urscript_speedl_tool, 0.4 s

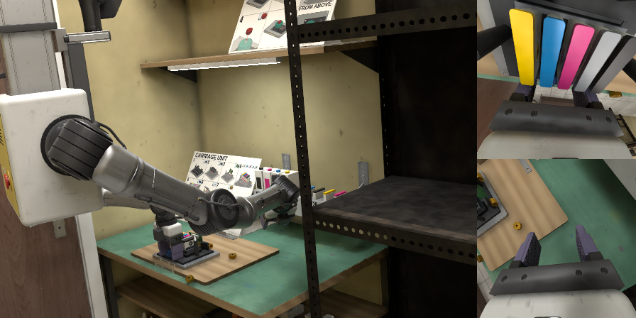R 58 542 1670, -19 71 68, 96 0 28, 62. L -289 632 1716, 1 100 0, 66 0 -75, 62. Base. Camera 678, -2 20 98, 99 10 0

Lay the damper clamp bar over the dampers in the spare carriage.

speedl(in_tool([0.000, 0.000, 0.000, 0.00, 0.00, 0.00]), a=5) # right
rq_move(87) # right
speedl(in_tool([0.003, -0.001, -0.071, 0.00, -0.01, 0.01]), a=5) # left
rq_move(86) # left
set_base([0.000, 0.000, 0.000])
